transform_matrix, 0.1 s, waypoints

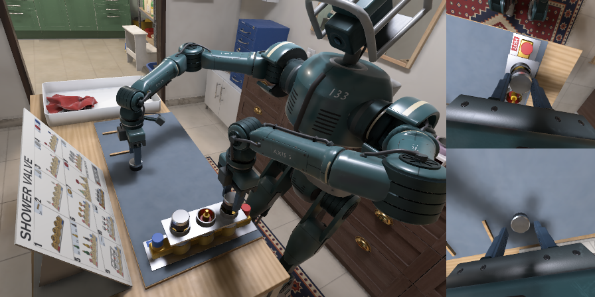R 544 -295 66, 0 0 -100, 6 100 0, 55. L 404 57 135, -1 0 -100, 6 100 0, 42. Base. Camera 738 408 649, -50 -63 -59, -83 54 13
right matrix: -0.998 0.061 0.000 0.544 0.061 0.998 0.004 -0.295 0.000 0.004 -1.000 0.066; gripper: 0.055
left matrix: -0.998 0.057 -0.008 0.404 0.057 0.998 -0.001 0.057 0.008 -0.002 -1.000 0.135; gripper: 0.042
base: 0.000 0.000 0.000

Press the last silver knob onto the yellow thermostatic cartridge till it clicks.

right matrix: -0.998 0.067 0.004 0.544 0.067 0.998 0.004 -0.295 -0.004 0.004 -1.000 0.044
left matrix: -0.998 0.060 -0.002 0.404 0.060 0.998 0.003 0.057 0.002 0.003 -1.000 0.116; gripper: 0.032
